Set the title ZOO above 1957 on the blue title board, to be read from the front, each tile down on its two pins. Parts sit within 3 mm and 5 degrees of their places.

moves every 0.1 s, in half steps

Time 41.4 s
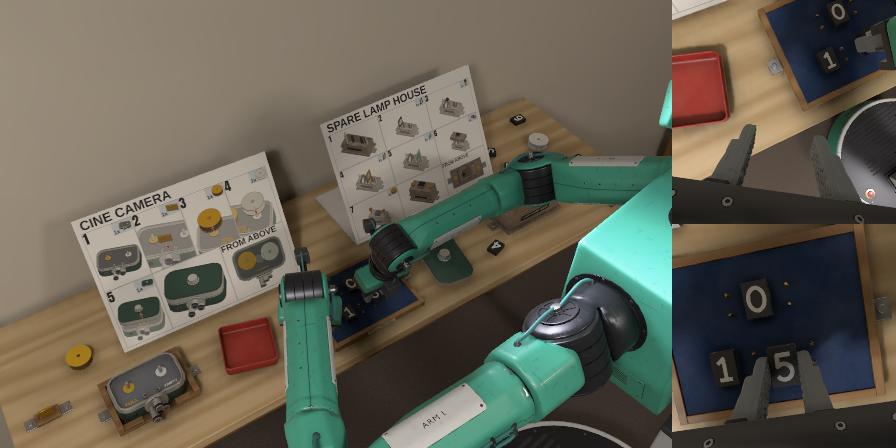C546 R511813494485596523584500555025e597766534 L480789458502593537600500496052e494729347

R499508501
R501508501
R503510500
R501510501
R503508500
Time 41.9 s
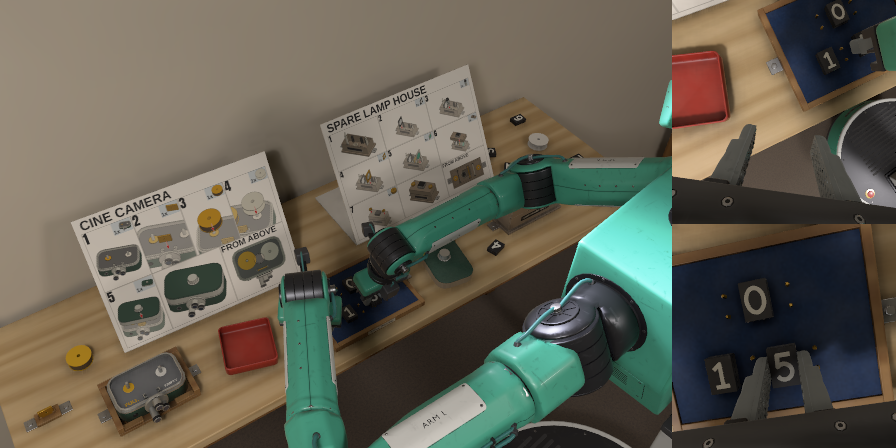C546 R510816494485596523584500555025e597767534 L480789458502593537600500496052e494729347

R503506500501500501500
R503506500
R503508500
R503510500
R503506500
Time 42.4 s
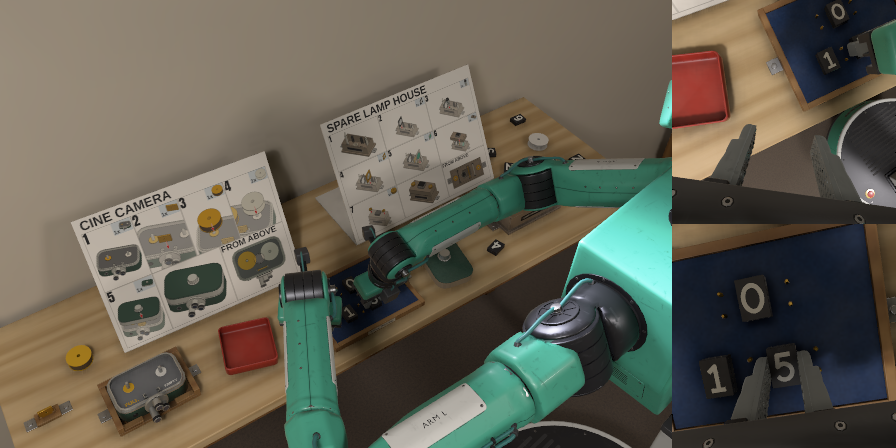C546 R511819494485596523584500555025e597768533 L480788458502593537600500496052e494729347

hold
hold
R503500500500500500510
R503496500500500500508
R503484500
R503464500
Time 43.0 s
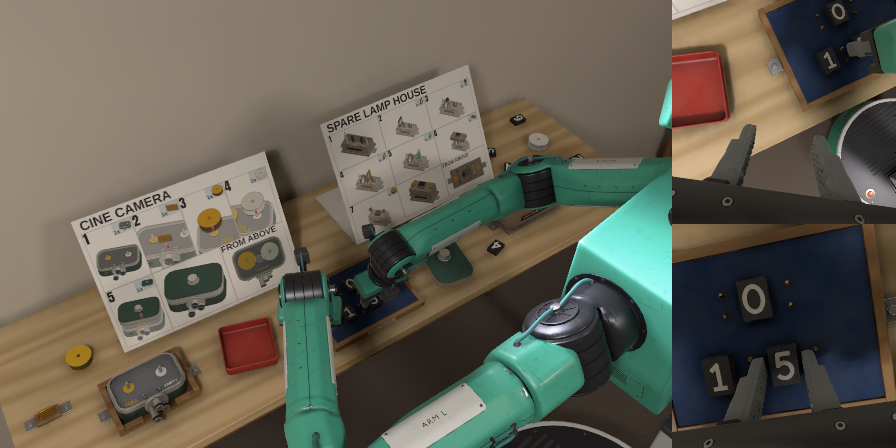C546 R511816494485596523584500555033e597767534 L480789458502593537600500496052e494729347

R506438503500496500500
R513416510500492500500
R529410525500488500500
R548418543500486500500
R566436558500486500500
